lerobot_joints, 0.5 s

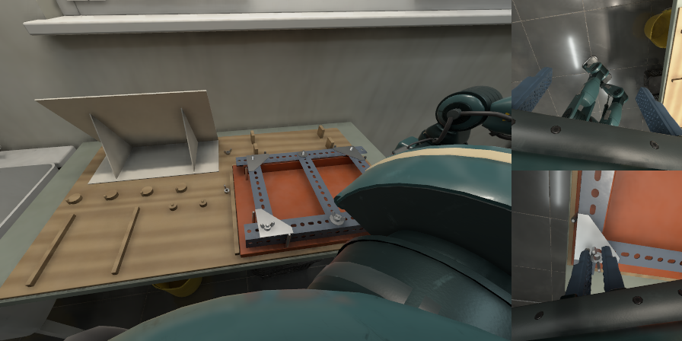R joints 67 143 -82 132 -80 74 -93, 114 -506 128, 0 0 -100, 99 -14 0, 15. L joints 170 85 -134 125 -64 115 -98, 278 366 289, 1 0 -100, 62 -78 1, 110. Torso joints 418. Base. Head -39 43. Camera 94 -52 482, 57 -46 -68, -63 -78 0
{"right_j1.pos": 67.1, "right_j2.pos": 142.9, "right_j3.pos": -81.7, "right_j4.pos": 132.0, "right_j5.pos": -80.2, "right_j6.pos": 73.6, "right_j7.pos": -92.8, "right_grip.pos": 13, "left_j1.pos": 170.1, "left_j2.pos": 85.3, "left_j3.pos": -134.4, "left_j4.pos": 125.1, "left_j5.pos": -63.9, "left_j6.pos": 115.1, "left_j7.pos": -98.2, "left_grip.pos": 100, "t1.pos": 418.4, "forward.pos": 0.0, "left.pos": 0.0, "turn_left.pos": 0.0, "pan.pos": -38.9, "tilt.pos": 43.0}

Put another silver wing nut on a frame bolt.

{"right_j1.pos": 68.5, "right_j2.pos": 144.8, "right_j3.pos": -85.5, "right_j4.pos": 129.1, "right_j5.pos": -81.7, "right_j6.pos": 73.4, "right_j7.pos": -105.5, "right_grip.pos": 0, "left_j1.pos": 170.1, "left_j2.pos": 85.4, "left_j3.pos": -134.4, "left_j4.pos": 125.2, "left_j5.pos": -64.0, "left_j6.pos": 115.1, "left_j7.pos": -98.2, "left_grip.pos": 100, "t1.pos": 419.3, "forward.pos": -0.1, "left.pos": -0.1, "turn_left.pos": 0.0, "pan.pos": -39.0, "tilt.pos": 43.0}
